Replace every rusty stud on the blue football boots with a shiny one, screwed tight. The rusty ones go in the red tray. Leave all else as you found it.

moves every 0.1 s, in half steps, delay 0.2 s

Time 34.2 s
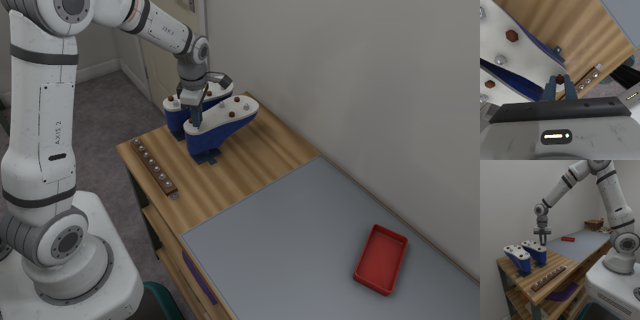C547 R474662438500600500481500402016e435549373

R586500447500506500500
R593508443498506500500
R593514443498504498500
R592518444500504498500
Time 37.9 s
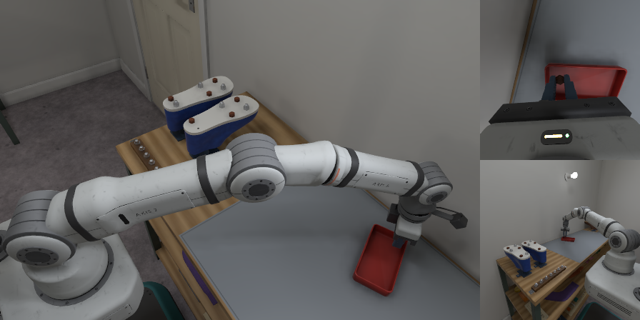C547 R603695360509600501458505410016e508611349

R498516500
R500508500
hold
R500502500
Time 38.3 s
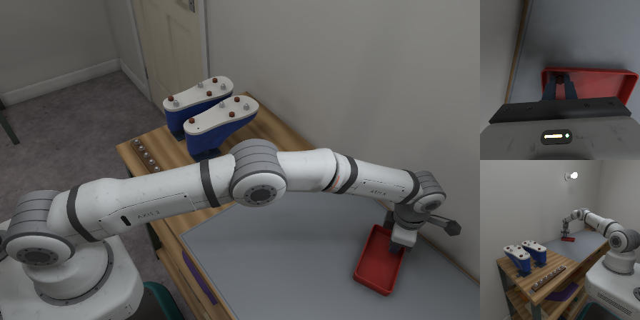C547 R603701360509600501458505410016e509614349

hold
hold
R500506500
R500508500
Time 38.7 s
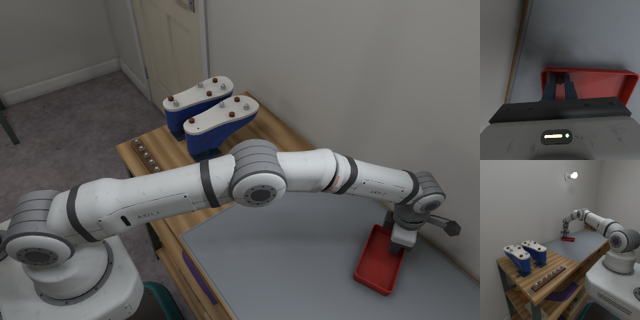C547 R603701360509600501458505410016e509614349

hold
hold
R500504500
R500500500500500500510
R500500500500500500508
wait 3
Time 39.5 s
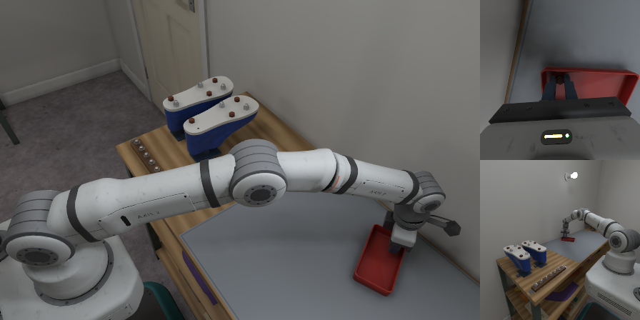C547 R603701360509600501458505410020e509614349

hold
hold
hold
R498474500500500500503
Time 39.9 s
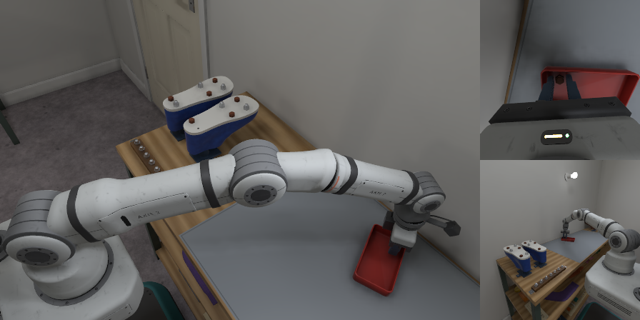C547 R603701360509600501458505410024e509614349

R491452502500500502500
R470452508500500510500
R446470516499500518500
R424484524497500514500
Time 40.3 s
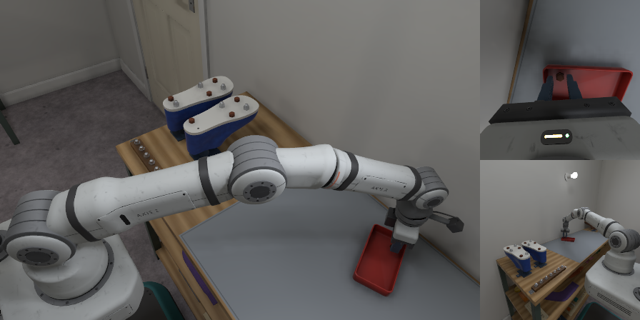C547 R603696360509600501458505410027e508611349

R404488530499500506500
R394488532
R394490534
R395490535
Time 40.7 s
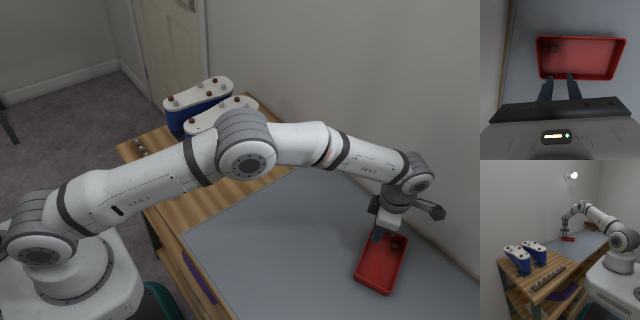C547 R587692365500600500457500410027e502596351

R395490535
R396492533
R396492533
R395490535
